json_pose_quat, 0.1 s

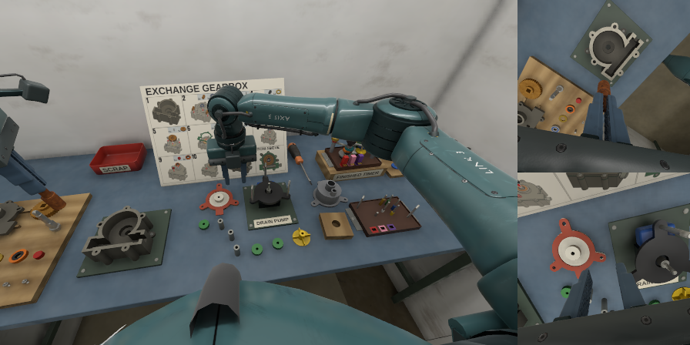R 491 -6 959, -1 0 -100, 1 -100 0, 33. L 391 328 1101, 1 0 -100, -91 -42 -1, 5. Base. Head -9 45. Camera 110 -12 1354, 70 -11 -70, -15 -99 0
{"right": {"position": [0.491, -0.006, 0.959], "rotation": [0.000, -1.000, -0.006, 0.007], "gripper": 0.033}, "left": {"position": [0.391, 0.328, 1.101], "rotation": [0.002, -0.843, 0.539, -0.003], "gripper": 0.005}, "base": [0.000, 0.000, 0.000], "head": [-0.149, 0.780]}

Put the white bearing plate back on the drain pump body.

{"right": {"position": [0.500, 0.036, 0.929], "rotation": [0.001, -1.000, -0.003, 0.006]}, "left": {"position": [0.391, 0.328, 1.102], "gripper": 0.000}}
